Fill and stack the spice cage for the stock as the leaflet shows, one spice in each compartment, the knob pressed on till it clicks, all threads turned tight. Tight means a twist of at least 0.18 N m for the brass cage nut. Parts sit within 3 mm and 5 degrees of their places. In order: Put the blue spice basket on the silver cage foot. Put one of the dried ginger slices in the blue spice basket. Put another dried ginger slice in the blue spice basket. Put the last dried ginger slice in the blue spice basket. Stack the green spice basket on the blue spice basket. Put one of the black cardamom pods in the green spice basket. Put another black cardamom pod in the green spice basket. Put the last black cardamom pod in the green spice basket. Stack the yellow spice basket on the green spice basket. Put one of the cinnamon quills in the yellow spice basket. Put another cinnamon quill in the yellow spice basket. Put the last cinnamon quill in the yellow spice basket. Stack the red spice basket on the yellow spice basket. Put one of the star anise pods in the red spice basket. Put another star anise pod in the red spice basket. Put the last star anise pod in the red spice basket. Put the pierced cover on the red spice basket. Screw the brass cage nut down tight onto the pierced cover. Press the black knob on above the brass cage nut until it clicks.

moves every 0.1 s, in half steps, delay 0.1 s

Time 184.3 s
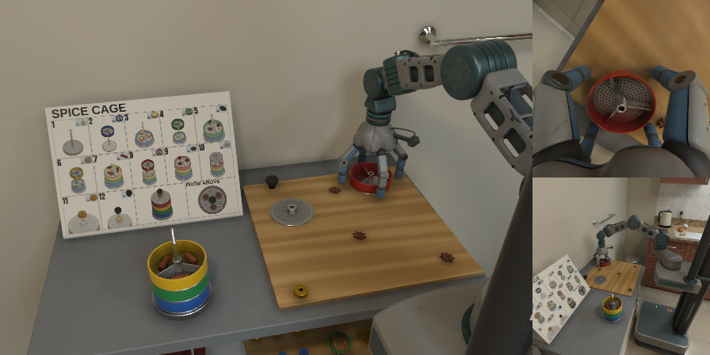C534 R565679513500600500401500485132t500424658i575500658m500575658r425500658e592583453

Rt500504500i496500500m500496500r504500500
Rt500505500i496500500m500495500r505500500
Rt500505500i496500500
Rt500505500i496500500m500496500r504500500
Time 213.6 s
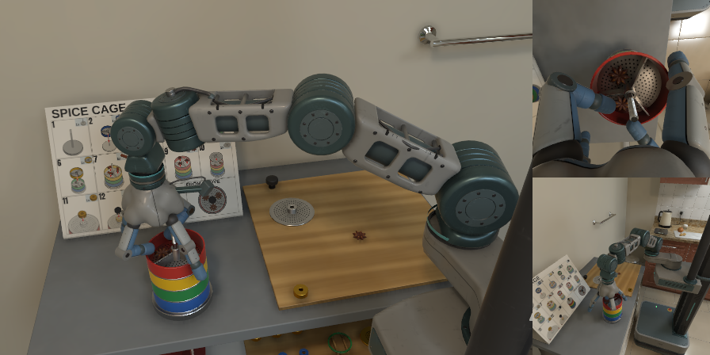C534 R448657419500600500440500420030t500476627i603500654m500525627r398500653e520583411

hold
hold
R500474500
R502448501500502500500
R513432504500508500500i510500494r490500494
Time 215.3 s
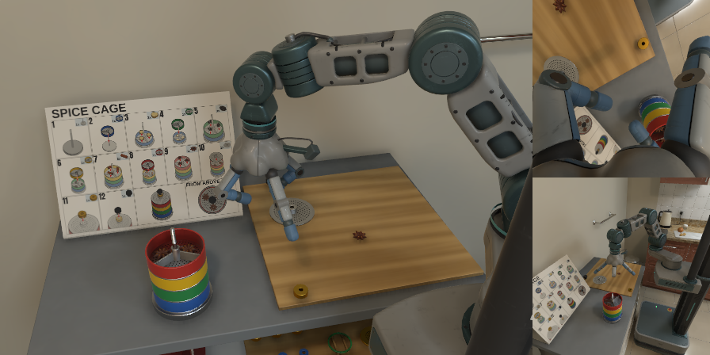C534 R501646439499600500410499457040t500471628i624500638m500529627r376500639e567561417

R593530537501522498500
R593534537500522500500
R593538537500520500500
R592538535500520500500e553504499
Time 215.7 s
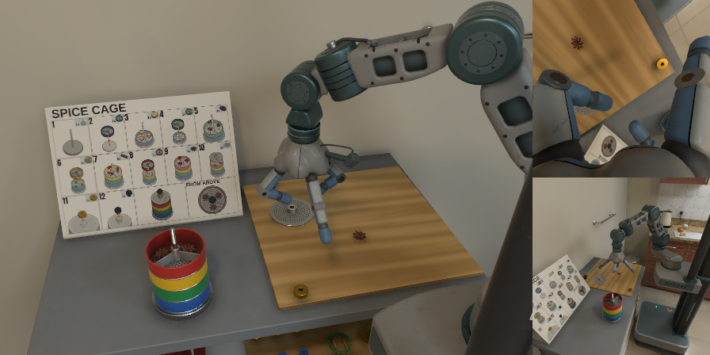C534 R518652447499600500405500470040t500471628i624500638m500529627r376500638e576559417

R590542534498522499500e547508503
R590546534498522499500
R585550537501522498500
R578554532501522498500
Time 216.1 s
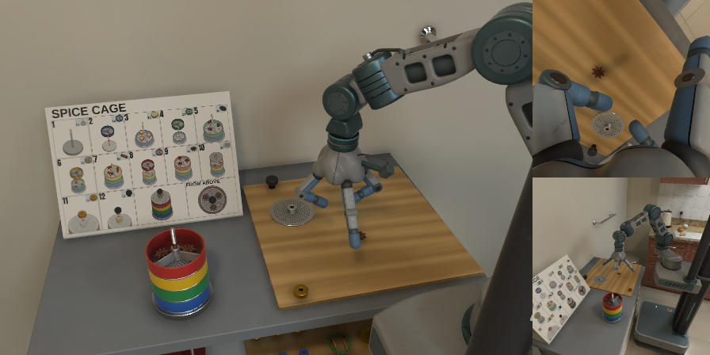C534 R537662454500600500401500485040t500471628i624500638m500529627r376500638e587559418

R567556527500522500500
R547554518500518500500
R527546509502512501500
R511526504502508501500
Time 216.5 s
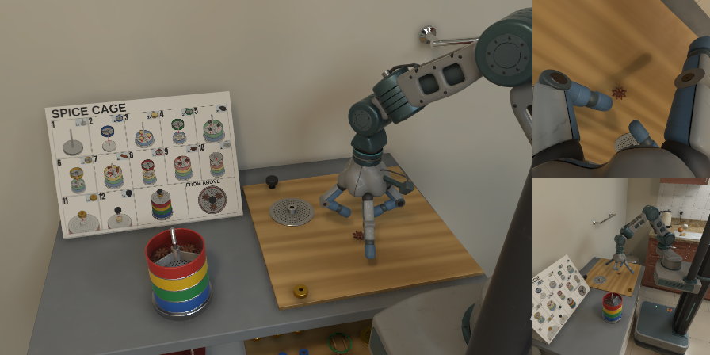C534 R550674459500600499400500500040t500471628i624500638m500529627r376500638e591562422

R504508501
hold
hold
R498518499
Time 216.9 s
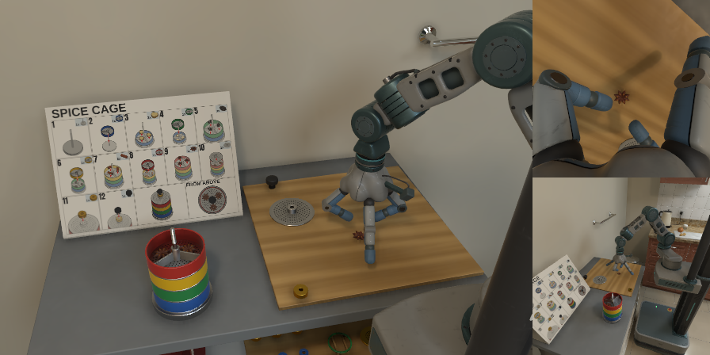C534 R551676459500600500400500502040t500471628i624500638m500529627r376500638e590563422

R498536499500498500500
R498546499
R500546500
R500540500
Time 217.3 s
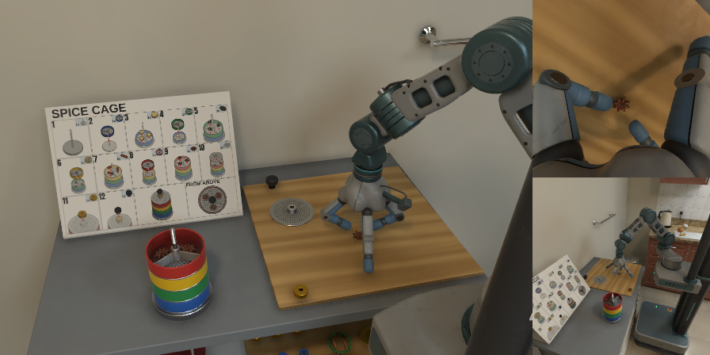C534 R550683459500600500400500501040t500471628i624500638m500529627r376500638e588566425

R500532500
R501522498i501500499r499500499
Ri499500501r501500501
hold
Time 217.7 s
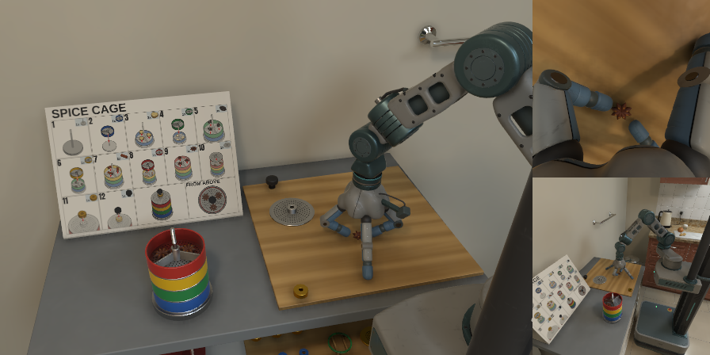C534 R550687460499600500400499501040t500471628i629500633m500529627r371500633e586568427

Ri496500504r504500504
Ri494500505r505500505
Ri493500507r506500506
R503512497t500505500m500495500r507500507
Ri494500506r506500506
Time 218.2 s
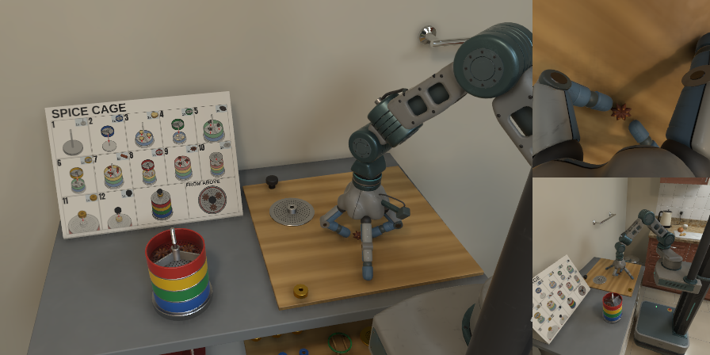C534 R550687459499600500400499501039t500471628i629500633m500529627r371500633e586568427

Rt500505500i495500506m500495500
Rt500505500m500495500r505500505
Rt500505500m500495500
Rt500505500m500495500
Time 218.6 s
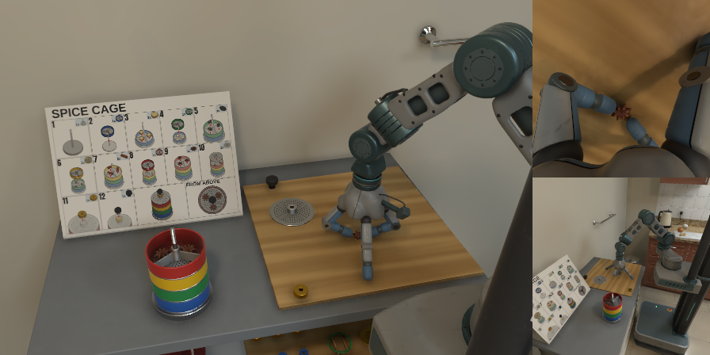C534 R550687459499600500400499501026t500478628i629500633m500523627r371500633e586568427

Rt500505500m500495500
Rt500500499m500499499
Rt500501498i493500507m500497497r506500506
hold
Rt500502499
R503514497501500498500m500497499
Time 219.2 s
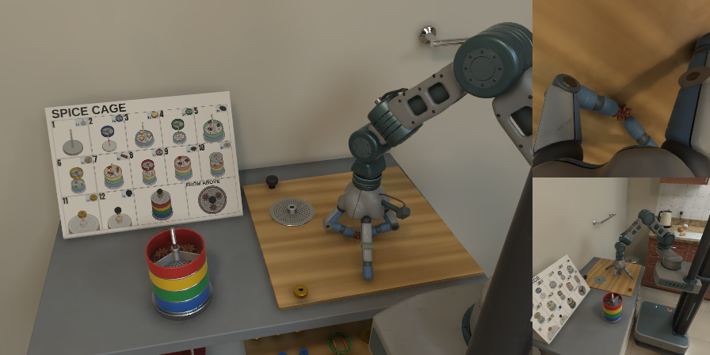C534 R550687459499600500400499501020t500481627i629500633m500520627r370500632e586568427

hold
Rm500497498
hold
R503510497
R503492497
R503472499
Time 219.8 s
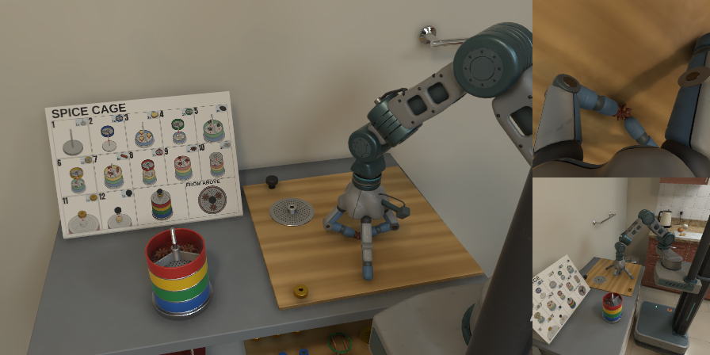C534 R550687459500600500400500501020t500481627i628500634m500520627r371500633e586568427

R500448500i493500507r506500506e523478474
R495430496i493500506r506500506e524468472
R479424487500502500500i492500506r507500506e513468475
R458430480i493500505r507500506e502474475
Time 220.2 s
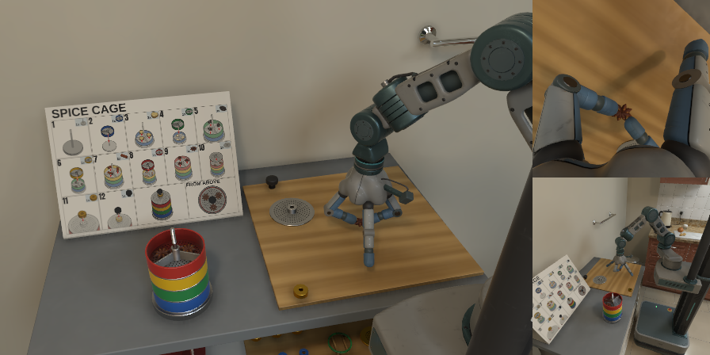C534 R550675458500600500400500502020t500481627i619500643m500520627r379500641e590564422

R439434469500502500500i493500505r507500505
R429440461i493500505r507500505
R421444459498502499500i493500505r507500505
R420448456498502499500i493500504r507500505
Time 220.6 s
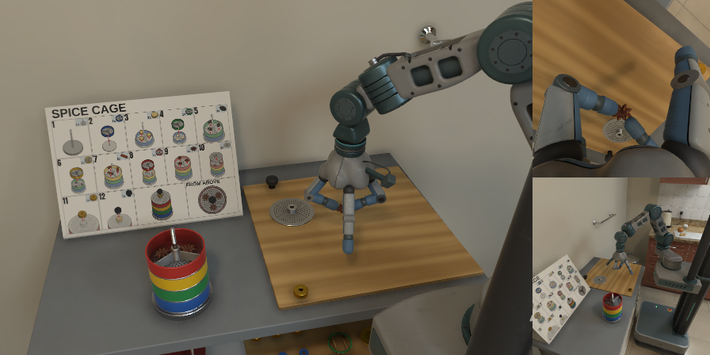C534 R536661451499600500400499503020t500481627i610500649m500520627r387500647e588559417

R420452456500504500500
R418456456
R413458456i497500501r501500500
R413460456498502499500
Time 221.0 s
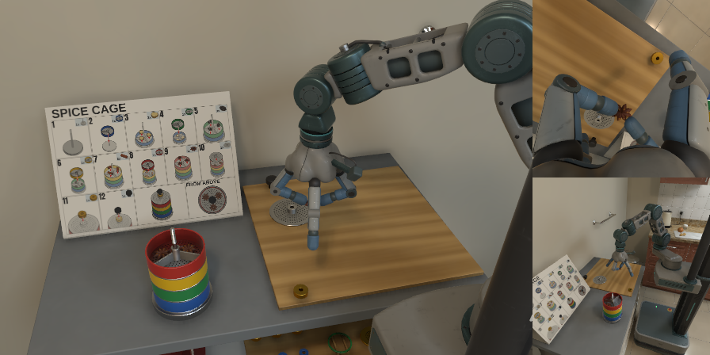C534 R516650441500600500400500505020t500481627i603500653m500520627r393500652e578557415

R414464454e449514496
R414466454500502500500r504500502
R413468452
R410470453500502500500
